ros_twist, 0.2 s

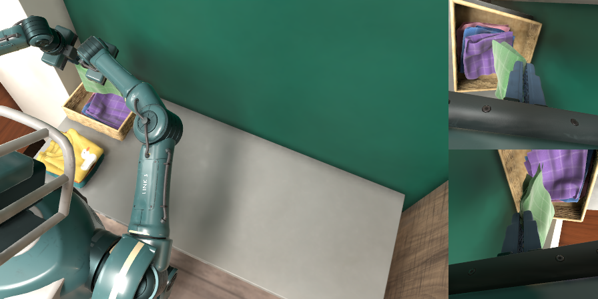R 557 185 1025, 39 26 -88, -92 0 -40, 4. L 555 301 1026, 41 6 -91, 91 -1 41, 4. Base. Camera -15 -396 1911, 46 15 -88, 39 -92 5

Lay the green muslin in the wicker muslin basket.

right_twist: {linear: {x: 0.124, y: 0.012, z: -0.053}, angular: {x: 0.15, y: -0.54, z: -0.04}}
right_gripper: {position: 0.006}
left_twist: {linear: {x: 0.140, y: 0.007, z: -0.046}, angular: {x: 0.19, y: -0.55, z: 0.01}}
left_gripper: {position: 0.006}
cmd_vel: {linear: {x: 0.000, y: 0.000}, angular: {z: 0.00}}
